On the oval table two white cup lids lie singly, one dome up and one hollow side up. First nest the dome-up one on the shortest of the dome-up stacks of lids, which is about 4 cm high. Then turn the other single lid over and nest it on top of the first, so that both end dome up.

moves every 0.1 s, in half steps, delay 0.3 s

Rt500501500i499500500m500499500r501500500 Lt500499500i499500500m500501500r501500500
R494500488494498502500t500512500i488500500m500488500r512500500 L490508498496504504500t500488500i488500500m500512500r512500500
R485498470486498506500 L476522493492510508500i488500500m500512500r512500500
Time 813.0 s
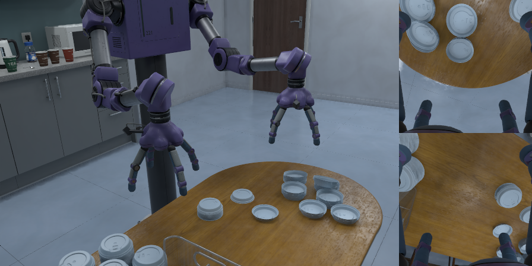C521 R468626489500600500585500553195t500390679i609500679m500609679r391500679 L585623560500600500415500447195t500610679i610500679m500390679r390500679

R469494443474496511500t500510499i489500499m500489499r511500499 L450542487484520516500t500490500i489500500m500511500r511500500
R454488413460492515500t500506499i490500499m500490499r510500499 L421560480475530527500t500494500i489500500m500511500r511500500
R447476393448488519500t500505500i489500500m500489500r511500500 L397572475463538533500t500495500i489500500m500511500r511500500
R447462381441484524500t500506500i488500500m500488500r512500500 L381572471455540535500t500495500i489500500m500511500r511500500
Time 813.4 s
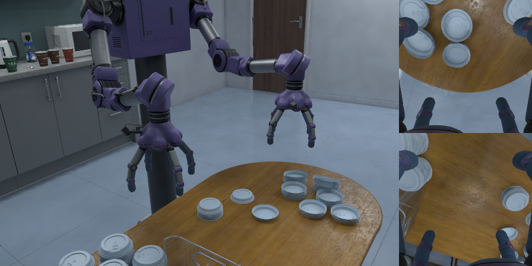C521 R465625482496599490583509554175t500403679i597500679m500597679r403500679 L579627558493600494412491454176t500598679i598500679m500402679r403500679

R453444379437482524500t500507500i487500500m500487500r513500500 L371564469449538533500t500494500i496500500m500504500r504500500
R459428383435480524500t500508500i488500500m500488500r512500500 L367552467443532531500t500492500i496500500m500504500r504500500
R471412391435476524500t500508500i488500500m500488500r512500500 L381548469445526527500t500492500i496500500m500504500r504500500
R485402400435474524500t500509500i495500500m500495500r505500500 L403546474453518521500t500502500
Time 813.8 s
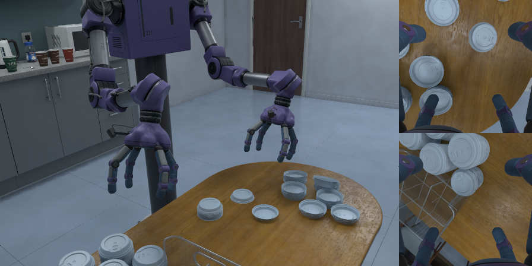C521 R453617456484586451573543553153t500410679i583500679m500583679r417500679 L554641552465589471409461488157t500591679i586500679m500414679r414500679

R502390414433470522500t500509500i495500500m500495500r505500500 L434542484466510515500t500499500i490500500m500510500r510500500
R516380430433464524500t500510500i496500500m500496500r504500500 L466534493482504506500t500497500i499500500m500501500r501500500
R533376449433460526500t500503500i499500500m500499500r501500500 L488520496492502502500
R551374467433456526500t500502500i492500500m500492500r508500500
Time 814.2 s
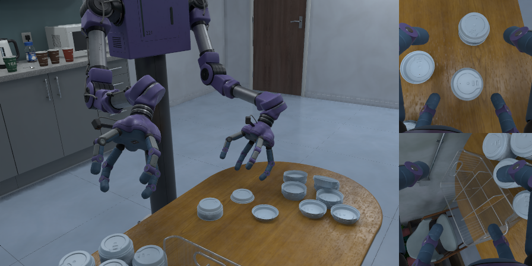C521 R450595433485552416554576537133t500421679i573500679m500573679r427500679 L532651546447569451416448516149t500587679i581500679m500419679r419500679

R568378490435452528500t500504500i499500500m500499500r501500500 L500502500
R580390514439448530500t500504500i496500500m500496500r504500500
R587410534445446529500t500508499i492500499m500493499r507500499
R587430548451448529500t500502500i502500500m500502500r498500500
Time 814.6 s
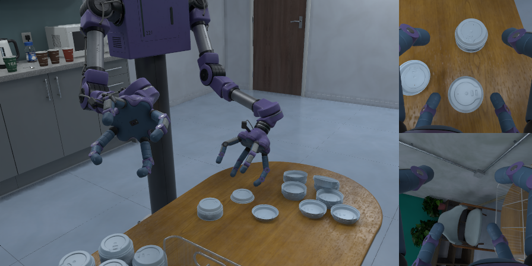C521 R460567425509506401530595509122t500426679i568500679m500568679r432500679 L531653545446567449417448519144t500582679i581500679m500419679r419500679

R590452566455446533500
R596472584457442537500
R593494600461440541500
R587514610465438545500
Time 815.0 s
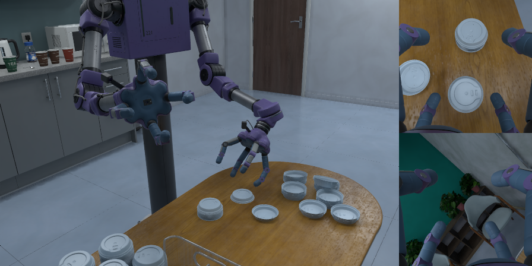C521 R481551435546478414509598480117t500431679i567500679m500567679r432500679 L531653545446567449417448519144t500582679i582500679m500418679r419500679

R573538616469440547500
R557560617473442549500
R539578613477444551500
R521592607481446550500
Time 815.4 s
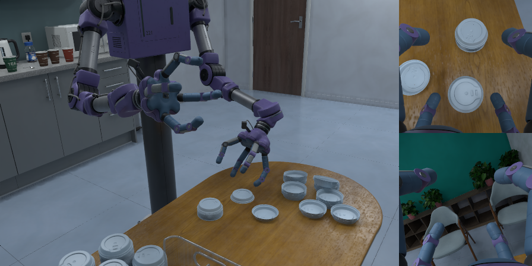C521 R500554458583481447492589456119t500431679i570500679m500570679r430500679 L530653545446567449417448519144t500582679i582500679m500418679r419500679

R501600602483448552500
R484608596485452554500
R466610587487456554500
R450612577489458556500
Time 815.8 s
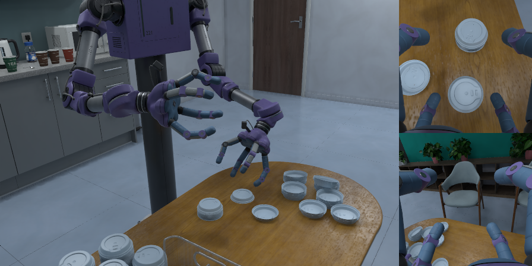C521 R506573483598510482481576438119t500431679i570500679m500570679r430500679 L530653545446567449417448519144t500582679i582500679m500418679r419500679

R434610566489460556500
R421606558489462556500
R411598548489466556500
R407586536491470554500
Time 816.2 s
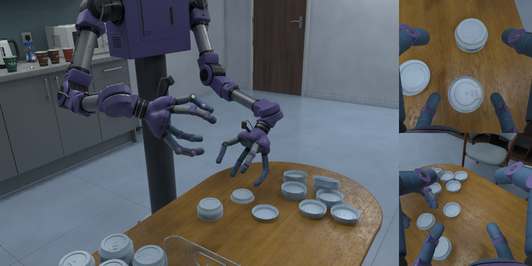C521 R496598500588547507474561425119t500431679i570500679m500570679r430500679 L530653545446567449417448519144t500582679i582500679m500418679r419500679

R419566526493476544500
R440546516497484532500
R466526509498490518500
hold
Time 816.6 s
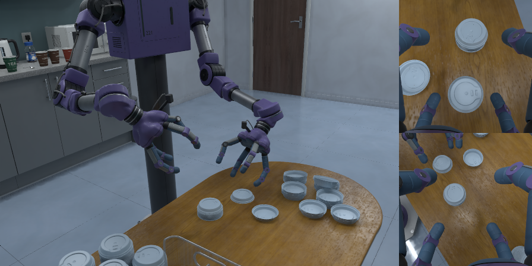C521 R476617509563576519471545415119t500431679i570500679m500570679r430500679 L530653545446567449417448519144t500582679i582500679m500418679r419500679

R498502500500498504500
hold
hold
hold
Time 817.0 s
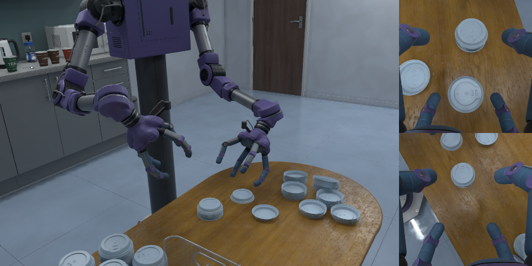C521 R472621510555581520471542414119t500431679i570500679m500570679r430500679 L530653545446567449417448519144t500582679i582500679m500418679r419500679

L498508498
L498518496
L496532496
L494542496
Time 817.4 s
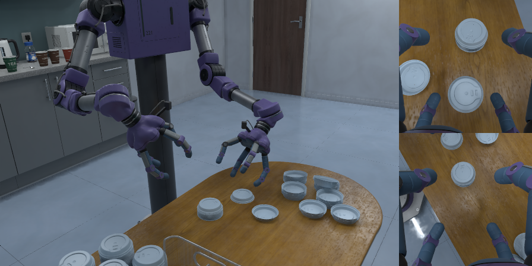C521 R472621510555581521471541414119t500431679i570500679m500570679r430500679 L530654545446567449417448519144t500582679i582500679m500418679r419500679

L492546496
L496540494
L498530496
L498522498
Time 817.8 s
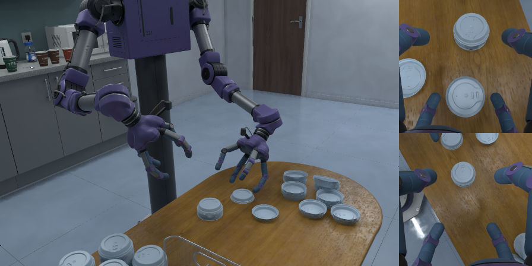C521 R472621510555581521471541414119t500431679i570500679m500570679r430500679 L529662544446567449417447519144t500582679i582500679m500418679r419500679

L498512500
hold
hold
hold
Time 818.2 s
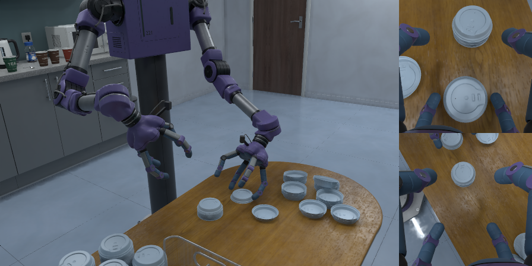C521 R472621510555581521471541414119t500431679i570500679m500570679r430500679 L528667543446567449417447519144t500582679i582500679m500418679r419500679

L500502498
L500506498
L500510500
L500510500
L500510500
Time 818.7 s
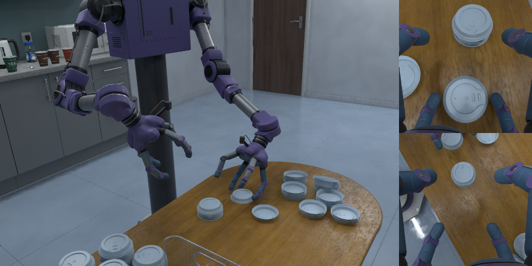C521 R472621510555581521471541414119t500431679i570500679m500570679r430500679 L528667543446567449417448519144t500582679i582500679m500418679r419500679

L500512500
L500512500
L500500500
L498498502
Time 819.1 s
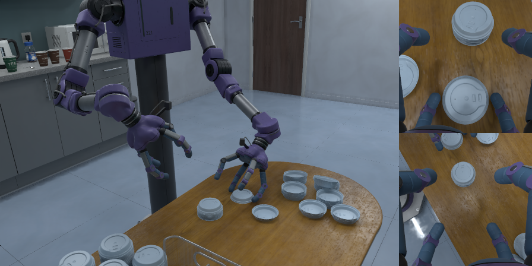C521 R472621510555581521471541414119t500431679i570500679m500570679r430500679 L528670543446567449417448519143t500582679i582500679m500419679r419501679

Lm499498500r499498500
hold
L500500500
Lr499499500
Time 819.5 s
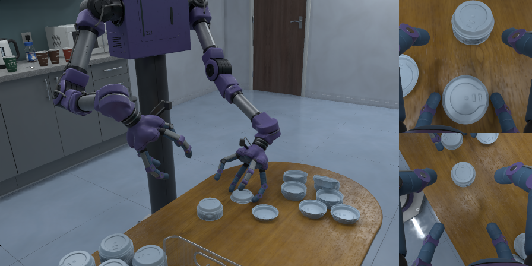C521 R472621510555581521471541414119t500431679i570500679m500570679r430500679 L528670543446567449417448519144t500582679i582500679m500419679r419500679

Lt500494500i495500500m500505500r505499500
L500498500t500488500i489500500m500511500r512500500
L500494500i488500500m500512500
L500496498t500492500i488500500m500511500r511500500
Lt500498500i495500500m500505500r505500500
L500502500500500502500t500497500i496500500m500504500r504500500
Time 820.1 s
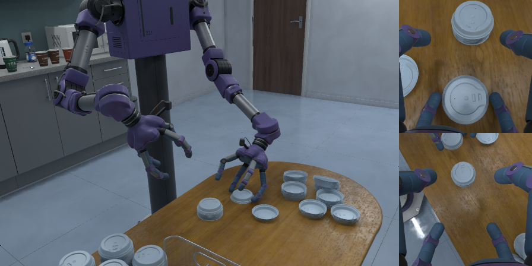C521 R472621510555581521471541414119t500431679i570500679m500570679r430500679 L528669543446567449417448519129t500574679i575500679m500425679r426500679

L500504500t500499500
Lt500495499i493500499m500507499r507500499
L500504500t500498500i497500500m500503500r503500500
L500504500t500494499i493500499m500507499r507500499
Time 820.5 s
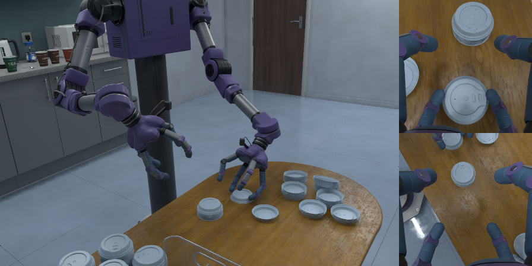C521 R472621510555581521471541414119t500431679i570500679m500570679r430500679 L528669543446567449417447519116t500569679i567500679m500433679r433500679

L500504500t500499500i503500500m500497500r497500500
L500504500i503500500
L500504500t500502500m499495500r495499500
L500504500r496499500
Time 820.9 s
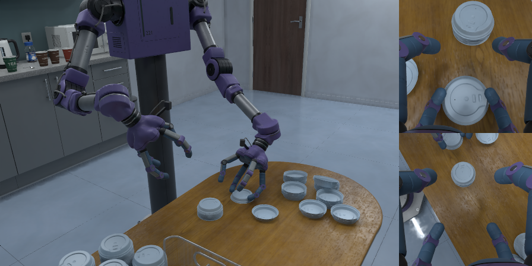C521 R472621510555581521471541414119t500431679i570500679m500570679r430500679 L528670543446567449417447519107t500564679i562500678m501438678r438501678

L500502502
L504502508500498498500m498499501r498499501
L508502516502498498500r499499501
L513502528502498498500r500499501
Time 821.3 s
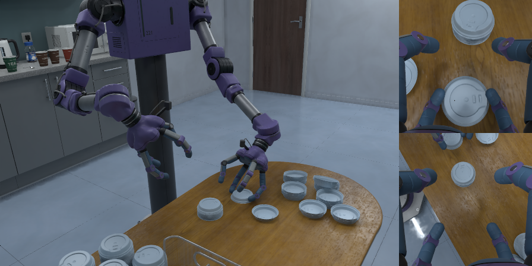C521 R472621510555581521471541414119t500431679i570500679m500570679r430500679 L528671543446567449417447519113t500566679i565500679m501433678r433501678

L517500538504496498500
L519502546504496496500m499501500r502499500
L519502548504496496500
L517502548504494496500
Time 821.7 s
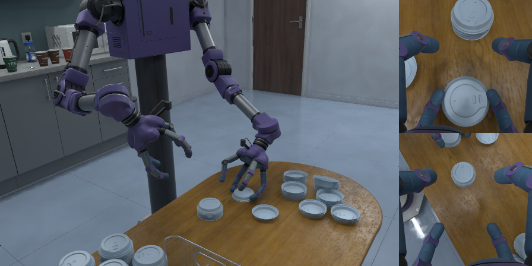C521 R472621510555581521471542414119t500431679i570500679m500570679r430500679 L531671547448568449416448517114t500566679i565500679m500433679r432500679

L515502550506494496500m499502499r503499499
L511502550506496496500
L511502548504496496500
L507502548504496496500m498502500r502498500
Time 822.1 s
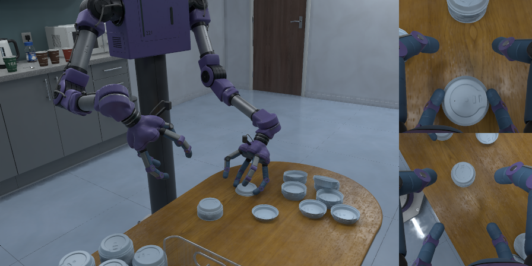C521 R472621510555581521471542414119t500431679i570500679m500570679r430500679 L535671558452572449414451511114t500566679i565500679m500432679r432500679

L507502548506496496500
L505502550506496498500
L503502550504496498500
L499502550504496496500
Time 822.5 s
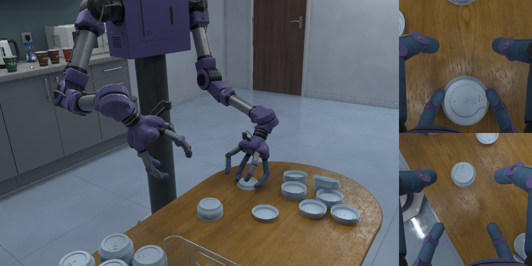C521 R472621510555581521471542414119t500431679i570500679m500570679r430500679 L537671568457575450412454507113t500566679i565500679m500434679r434500679

L497504550506496496500m499502500
L497504550506496496500
L495502550506496496500
L491502550506496498500m498502500
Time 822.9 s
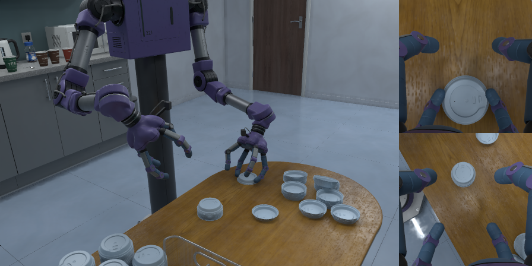C521 R472621510555581521471542414119t500431679i570500679m500570679r430500679 L538672579461578452410456502112t500566679i565500679m500434679r434500679

L489502548506496498500
L487504548504496496500
L485504550504496496500
L485502548506496498500
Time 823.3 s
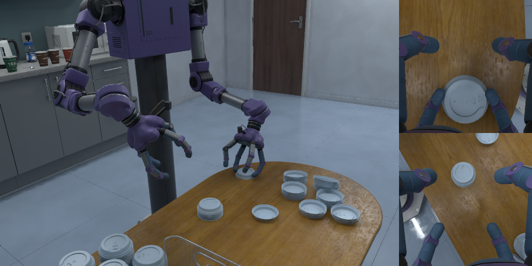C521 R472621510555581521471542414119t500431679i570500679m500570679r430500679 L537672590464581454409459497112t500566679i565500679m500434679r435500679

L487502540506496498500
L489502528
L493502520502498500500
L496502510
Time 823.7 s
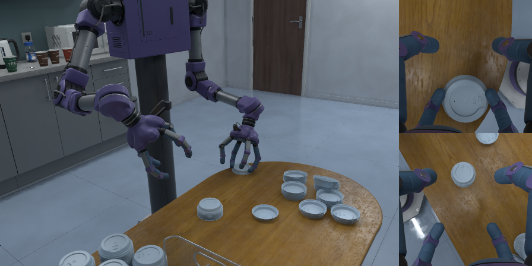C521 R472621510555581521471542414119t500431679i570500679m500570679r430500679 L534673600468584456408461493112t500566679i565500679m500435679r435500679

Lr500499500
hold
hold
L496502506
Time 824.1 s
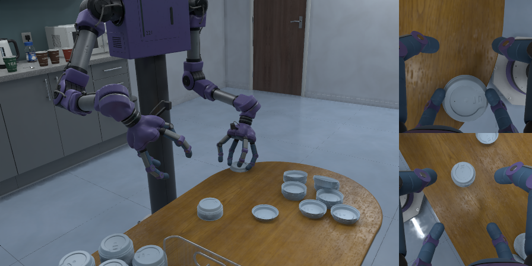C521 R472621510555581521471541414119t500431679i570500679m500570679r430500679 L533673604469585456408462491111t500566679i565500679m500435679r435500679

L494502514m498501500
hold
L498502504
Lm498500500
hold
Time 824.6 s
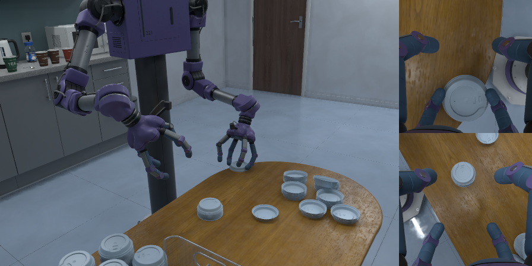C521 R472621510555581521471541414119t500431679i570500679m500570679r430500679 L532673606469585457408462491111t500566679i565500679m500435679r434500679

hold
Lt500506500i507500500m498494500r494499500
Lt500509500i510500500m498489500r489499500
Lm498488500r488499500
Lm500492500r493500500
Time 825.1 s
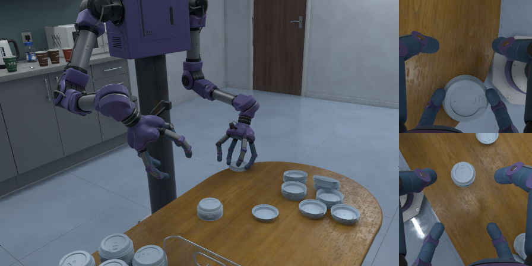C521 R472621510555581521471541414119t500431679i570500679m500570679r430500679 L532673606469585457408462491112t500566679i565500679m500435679r434500679

L500500500r499501500
Lm500494500r502501500
Lm500494500
hold
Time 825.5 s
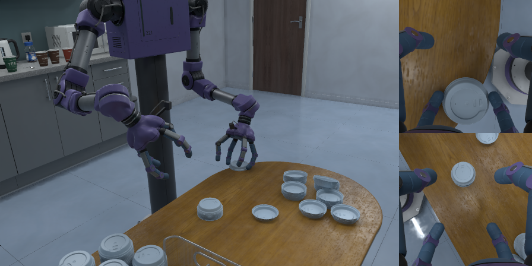C521 R472621510555581521471541414119t500431679i570500679m500570679r430500679 L532673606469585456408462491129t500575679i575500679m499426679r424500679

hold
L500500500m500495501
L500496500
L500478500
L500460500m500498500
L500452498m500503499
L500458498m500504499
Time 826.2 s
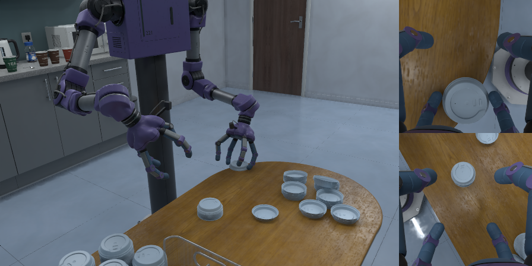C521 R472621510555581521471541414119t500431679i570500679m500570679r430500679 L532672606469585457408462491133t500575679i575500679m500422679r425500679

L502474500
Lm500502500
hold
hold
